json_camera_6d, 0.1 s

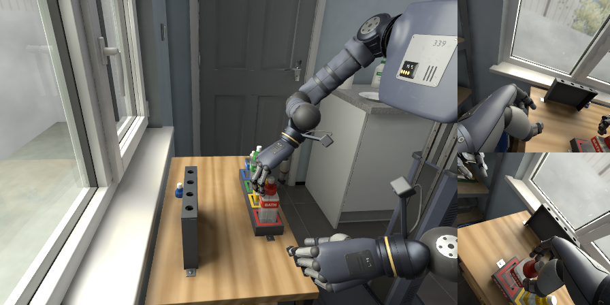R 118 101 747, -4 89 45, -90 17 -41, 44, tips 14 17 124, 24 76 126, 6 76 125, -10 40 61, -21 39 56. L 139 180 504, -38 18 91, 90 -17 41, 16, tips 15 -25 124, 15 -69 125, 6 -43 74, -10 -40 66, -22 -39 60. Camera 556, 3 -90 -44
{"right": {"position": [0.118, 0.101, 0.747], "rotation": [0.442, 0.415, -0.795, -0.896, 0.167, -0.411], "gripper": 0.044, "thumb": [0.014, 0.017, 0.124], "index": [0.024, 0.076, 0.126], "middle": [0.006, 0.076, 0.125], "ring": [-0.010, 0.040, 0.061], "little": [-0.021, 0.039, 0.056]}, "left": {"position": [0.139, 0.180, 0.504], "rotation": [-0.224, -0.970, 0.099, 0.897, -0.165, 0.409], "gripper": 0.016, "thumb": [0.015, -0.025, 0.124], "index": [0.015, -0.069, 0.125], "middle": [0.006, -0.043, 0.074], "ring": [-0.010, -0.040, 0.066], "little": [-0.022, -0.039, 0.060]}}

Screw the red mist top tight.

{"right": {"position": [0.118, 0.100, 0.747], "rotation": [0.780, 0.299, -0.550, -0.625, 0.324, -0.710], "gripper": 0.044, "thumb": [0.015, 0.017, 0.124], "index": [0.024, 0.076, 0.126], "middle": [0.007, 0.077, 0.125], "ring": [-0.010, 0.040, 0.065], "little": [-0.021, 0.039, 0.059]}, "left": {"position": [0.139, 0.180, 0.504], "rotation": [-0.224, -0.970, 0.099, 0.897, -0.165, 0.409], "gripper": 0.015, "thumb": [0.015, -0.025, 0.124], "index": [0.015, -0.068, 0.125], "middle": [0.006, -0.043, 0.074], "ring": [-0.010, -0.040, 0.066], "little": [-0.021, -0.039, 0.059]}}
